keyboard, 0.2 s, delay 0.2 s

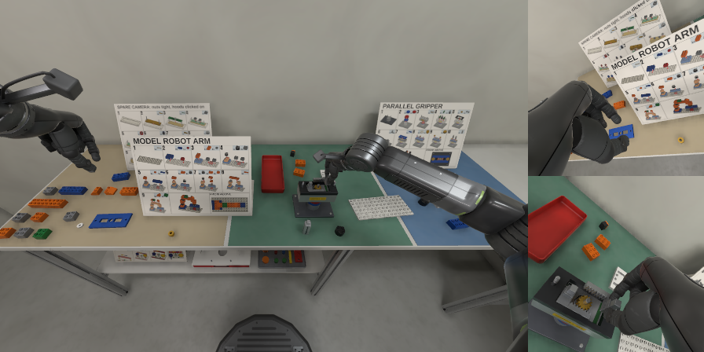R 224 466 453, 0 100 1, 0 -1 100, 2, tips 15 35 124, 16 59 126, 7 45 63, -10 43 56, -22 42 51. L -357 254 298, 0 100 0, 34 0 -94, 9, tips 15 -30 124, 15 -64 125, 6 -44 74, -10 -40 66, -21 -39 59. Base. Head 0 45. Camera 1469, 0 71 71, 100 0 0

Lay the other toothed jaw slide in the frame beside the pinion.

R> f3 s2 i1 j4 x2 L> x1
